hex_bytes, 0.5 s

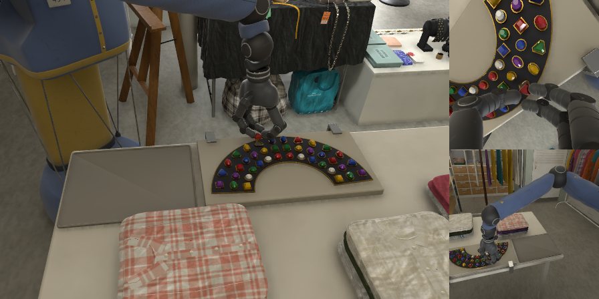R 123 692 847, 11 99 -9, -80 14 59, 6, tips 0 -17 159, 15 17 161, -15 6 159. Base. Camera 725, 2 66 75, 100 -3 0

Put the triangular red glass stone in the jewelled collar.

7EC7FE8377FC80983CFFF800800800800800800800800800800800800
